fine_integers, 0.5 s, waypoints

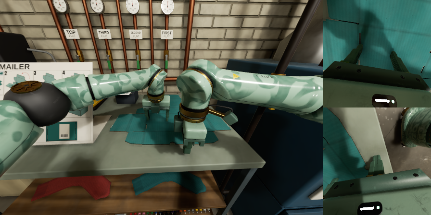R 520 -50 884, 0 0 -100, -100 -1 0, 0. L 709 65 867, 25 0 -97, 1 -100 0, 80. Base. Head 5 28. Camera 279 8 1155, 88 8 -47, 9 -100 0
51951,-5017,88443,-22304,22048,-25,0,70926,6465,86689,31165,93,3929,7996,0,0,0,858,4893

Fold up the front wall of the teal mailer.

55358,-5990,85377,-23283,21023,-23,87,72432,6637,86846,31275,1473,3752,8000,-1,-3,1,855,4895
